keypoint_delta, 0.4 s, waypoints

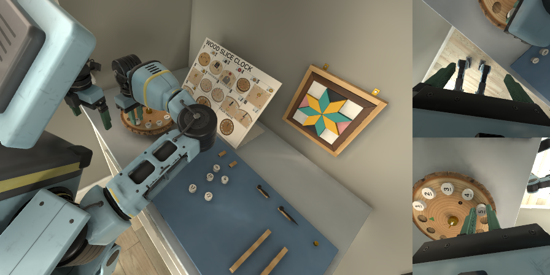R -199 546 576, 0 100 0, -58 0 -81, 22. L -301 463 474, 0 100 0, 91 0 -41, 110. Base. Camera 624, 9 73 68, 99 -12 0

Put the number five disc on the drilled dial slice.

R500503500487500482514500518 L500500500 B500500500
